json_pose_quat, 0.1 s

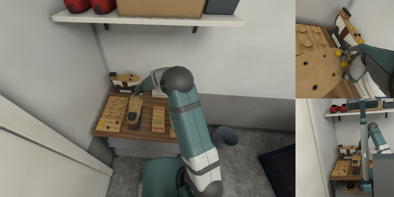R 609 296 126, 0 0 -100, 89 45 0, 1, tips 7 35 106, 28 57 108, 6 45 79. Base. Head 5 50. Camera 16 179 813, 64 6 -77, 9 -100 0
{"arm": {"position": [0.609, 0.296, 0.126], "rotation": [0.001, -0.524, -0.852, 0.001], "gripper": 0.001, "thumb": [0.007, 0.035, 0.106], "index": [0.028, 0.057, 0.108], "middle": [0.006, 0.045, 0.079]}, "base": [0.000, 0.000, 0.000], "head": [0.088, 0.874]}

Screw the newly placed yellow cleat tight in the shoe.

{"arm": {"position": [0.610, 0.296, 0.126], "rotation": [0.002, -0.523, -0.852, 0.000], "gripper": 0.000, "thumb": [0.015, 0.042, 0.104], "index": [0.023, 0.050, 0.103]}, "head": [0.089, 0.874]}
